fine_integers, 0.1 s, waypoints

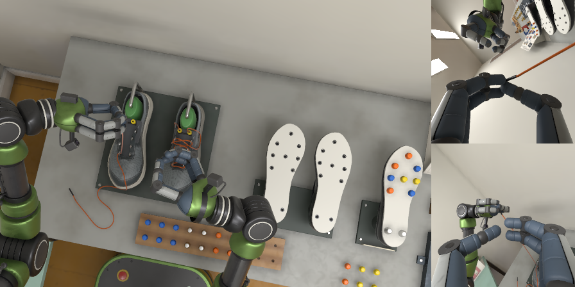R 566 -63 483, 59 81 -1, 66 -49 -58, 5, tips 0 -12 130, 12 10 131, -12 10 131. L 620 16 496, 2 -100 -1, 65 2 -76, 0, tips 0 5 129, 12 -5 131, -12 -4 130. Base. Camera 489 -206 1452, 13 4 -99, 19 -98 -1
56624,-6316,48323,-17039,-2803,-12131,511,0,-1173,12959,1152,1048,13091,-1152,1047,13113,61992,1593,49568,6485,18165,-17896,0,0,476,12879,1151,-519,13092,-1151,-441,13036,0,0,0

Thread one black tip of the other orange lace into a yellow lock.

58802,-1816,51323,-16491,-1310,-10803,502,0,-1174,13018,1151,1059,13085,-1151,962,13124,62222,416,54168,6775,18304,-17952,0,0,359,12793,1151,-283,12894,-1152,-339,12969,41,-7,-1
